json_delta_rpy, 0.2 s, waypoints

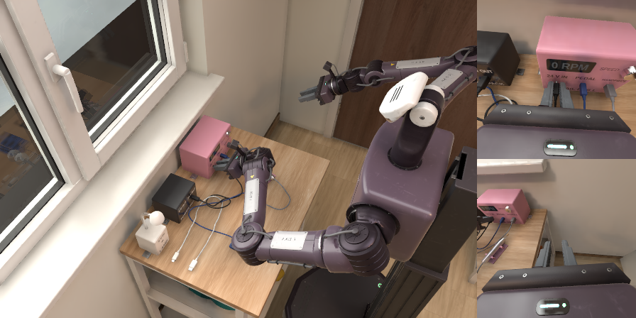R 438 -436 171, 81 13 -57, 16 -99 0, 22. L 616 -83 59, 82 0 -58, -1 -100 -2, 12. Base. Camera 108 792 1309, 28 -57 -77, -90 -43 -1

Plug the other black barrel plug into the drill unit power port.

{"right": {"position": {"x": 0.9, "y": -0.3, "z": -0.6}, "rotation": {"roll": 0.0, "pitch": 0.1, "yaw": 0.0}}, "left": {"position": {"x": 9.6, "y": -0.3, "z": 0.2}, "rotation": {"roll": -0.3, "pitch": -0.5, "yaw": -0.1}, "grip": 0.00}, "base": {"forward": -0.1, "left": 0.0, "turn_left": 0.0}}
